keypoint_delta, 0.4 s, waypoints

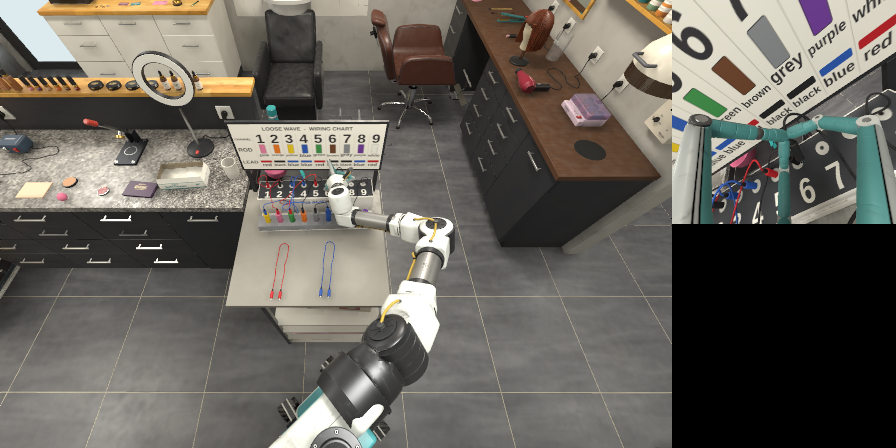R -9 958 890, -7 43 90, 38 85 -37, 0, tips 0 1 165, 7 6 166, -7 4 165. Base. Head -42 57. Camera 2043, 0 85 53, 100 0 0

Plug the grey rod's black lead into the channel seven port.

R522532525501496501500497502t500508495i490492494m510494495 B500500500 E500500
